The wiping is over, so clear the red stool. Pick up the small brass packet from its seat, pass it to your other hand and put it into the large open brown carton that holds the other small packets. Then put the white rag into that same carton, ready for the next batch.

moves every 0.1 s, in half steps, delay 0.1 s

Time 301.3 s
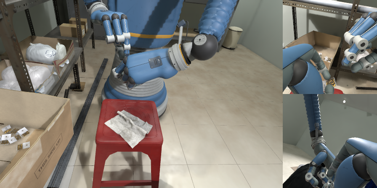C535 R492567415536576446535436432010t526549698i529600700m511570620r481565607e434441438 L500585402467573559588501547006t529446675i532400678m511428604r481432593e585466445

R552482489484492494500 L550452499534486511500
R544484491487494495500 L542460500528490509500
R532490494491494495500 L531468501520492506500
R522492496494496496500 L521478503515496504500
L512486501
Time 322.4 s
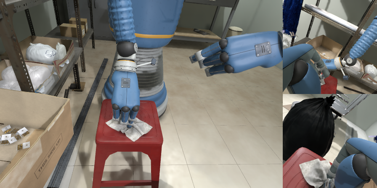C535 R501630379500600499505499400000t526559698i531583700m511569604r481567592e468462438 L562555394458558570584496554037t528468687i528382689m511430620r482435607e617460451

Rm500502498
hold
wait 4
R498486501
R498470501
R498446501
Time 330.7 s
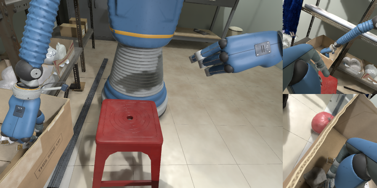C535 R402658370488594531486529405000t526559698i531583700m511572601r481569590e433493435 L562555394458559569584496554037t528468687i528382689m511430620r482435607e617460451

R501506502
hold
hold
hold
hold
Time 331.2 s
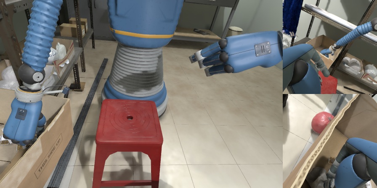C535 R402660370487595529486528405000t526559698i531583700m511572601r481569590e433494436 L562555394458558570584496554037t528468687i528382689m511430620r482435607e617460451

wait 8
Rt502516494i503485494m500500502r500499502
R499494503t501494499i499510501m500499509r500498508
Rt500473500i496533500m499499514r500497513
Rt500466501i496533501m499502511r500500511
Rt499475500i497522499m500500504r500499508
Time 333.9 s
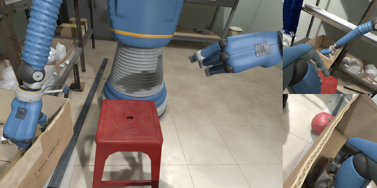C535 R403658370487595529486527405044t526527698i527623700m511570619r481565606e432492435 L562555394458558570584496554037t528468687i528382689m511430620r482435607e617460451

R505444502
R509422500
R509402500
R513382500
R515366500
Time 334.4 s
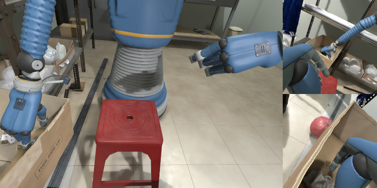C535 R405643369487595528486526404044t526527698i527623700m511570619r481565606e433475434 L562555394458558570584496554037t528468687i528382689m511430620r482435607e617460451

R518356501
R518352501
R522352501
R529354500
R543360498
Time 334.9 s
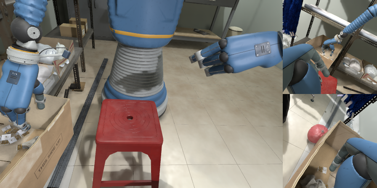C535 R410615369487595527486525404044t526527698i527623700m511570619r481565606e438448436 L562555394458558570584496554037t528468687i528382689m511430620r482435607e617461451

R558368493
R575384492
R584400490
R586418491e618484527
R579434490e608500523
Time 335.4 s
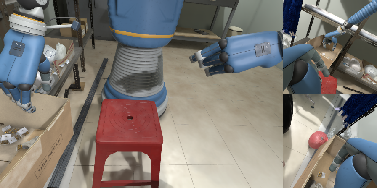C535 R424593367488595528486526405044t526527698i527623700m511570619r481565606e456433442 L562555394458558570584496554037t528468687i528382689m511430620r482435607e617461451

R565452492e585510518
R548464493e563514513
R530478497
R515486500
hold
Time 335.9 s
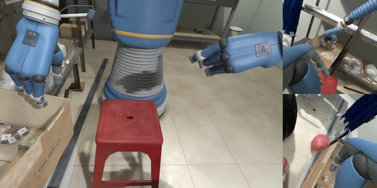C535 R434586365487595529486527405044t526527698i527623700m511570619r481565606e468431446 L562555394458558570584496554037t528468687i528382689m511430620r482435607e617460451

hold
hold
hold
hold
hold
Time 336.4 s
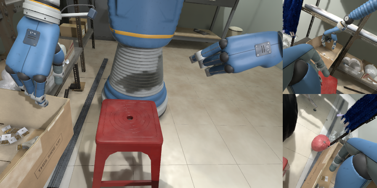C535 R434586365487595529486528405044t526527698i527623700m511570619r481565606e468431446 L562555394458558569584496554037t528468687i528382689m511430620r482435607e617460451

hold
hold
hold
hold
hold
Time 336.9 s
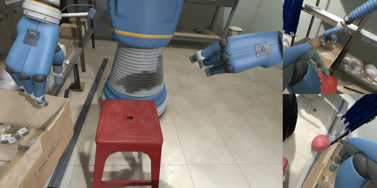C535 R434586365487595529486528405044t526527698i527623700m511570619r481565606e468431446 L562555394458558569584496554037t528468687i528382689m511430620r482435607e617460451

done
